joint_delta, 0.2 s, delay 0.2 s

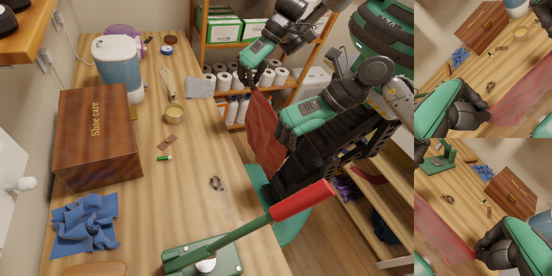R joints 6 24 -25 138 17 -104 29, 327 -108 224, -17 0 -99, 97 20 -17, 0, tips 13 42 124, 22 49 125, 2 48 126, -13 47 122, -28 48 110. L joints 26 48 -45 139 34 -94 53, 322 107 224, -17 1 -99, -97 19 17, 0, tips 15 -43 124, 21 -51 126, 4 -51 126, -12 -47 122, -28 -48 110. Torso joints 441. Base. Camera 647 362 614, -24 -58 -78, -96 27 10

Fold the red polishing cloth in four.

R500500500498496500502500t505529486i496482492m503492496 L498502502499498502502500t504471486i498519492m501509495r500499500 B500500500
